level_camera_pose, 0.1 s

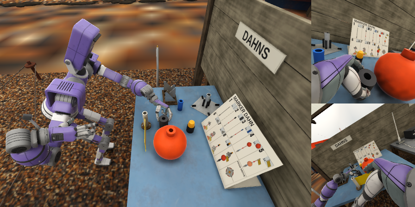R -342 550 428, 27 47 84, 95 0 -30, 96, tips 15 -12 123, 21 106 124, 4 106 125, -13 107 122. L 41 774 625, 3 64 -77, -100 0 -4, 47, tips 13 -14 124, 24 -76 125, 6 -77 125, -11 -43 56. Base. Camera 1658, -1 71 71, 100 2 0
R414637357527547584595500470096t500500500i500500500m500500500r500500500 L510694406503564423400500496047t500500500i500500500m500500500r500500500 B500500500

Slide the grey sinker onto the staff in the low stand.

L510691406503564423400500496032t509459487i499520495m500520493
